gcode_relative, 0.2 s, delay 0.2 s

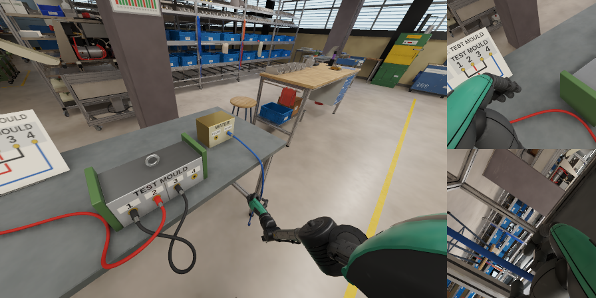R 524 -419 591, 70 -70 -12, 71 71 -1, 22, tips 17 21 106, 17 73 108, 6 43 74, -10 40 66, -22 39 59. L 386 362 1116, 4 -38 -92, -100 -9 0, 96, tips 15 12 123, 21 -106 124, 4 -106 126, -13 -106 122, -28 -105 102. Base. Camera 137 -31 1314, 73 -29 -62, -34 -94 4

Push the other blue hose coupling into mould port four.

T1 G91 G1 X-0.1 Y-1.0 Z0.0 A0.0 B0.0 C0.0 S15.2
T1 M100 (thumb) 0.0 0.5 0.8
T1 M100 (index) 0.0 -0.8 1.4
T1 M100 (middle) 0.0 0.0 2.0
T1 M100 (ring) 0.0 -0.1 0.9
T1 M100 (little) 0.0 0.0 1.0
